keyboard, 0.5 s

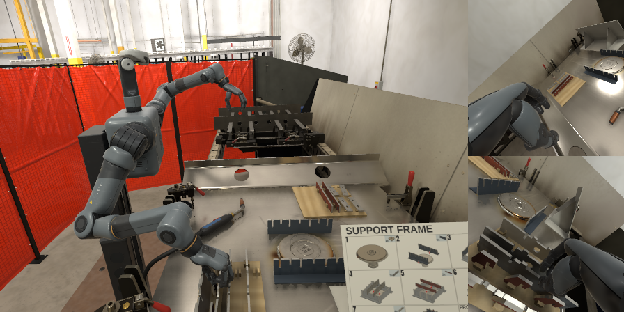R -80 598 597, -1 100 0, 100 1 -5, 7, tips 17 36 123, 25 59 124, 6 60 124, -13 40 66. L -3 228 1389, 0 100 -1, -98 0 22, 45, tips 17 -16 123, 26 -78 125, 6 -77 125, -15 -78 121. Base. Camera 714, -2 34 94, 100 5 0

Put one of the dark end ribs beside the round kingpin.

R> f18 s1 z4 thumb 0 -4 2 index 0 1 1 middle 0 0 2 ring 0 0 1
